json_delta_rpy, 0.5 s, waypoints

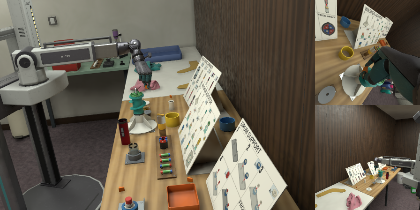R 632 208 979, -7 -7 -99, 74 -67 0, 1, tips 15 33 122, 16 65 123, 6 33 75, -8 29 67, -17 31 60. Base. Camera 1333 -1405 1555, -35 86 -37, 94 33 -10

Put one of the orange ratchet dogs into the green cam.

{"arm": {"position": {"x": -7.5, "y": -72.1, "z": 30.5}, "rotation": {"roll": -0.7, "pitch": 0.4, "yaw": -22.5}, "grip": 0.00, "thumb": {"thumb_x": 0.8, "thumb_y": 6.6, "thumb_z": -2.1}, "index": {"index_x": 0.6, "index_y": -5.7, "index_z": -0.9}, "middle": {"middle_x": -0.1, "middle_y": -0.4, "middle_z": 0.5}, "ring": {"ring_x": -0.2, "ring_y": 0.1, "ring_z": -0.9}, "little": {"little_x": 0.7, "little_y": 0.1, "little_z": 1.5}}}
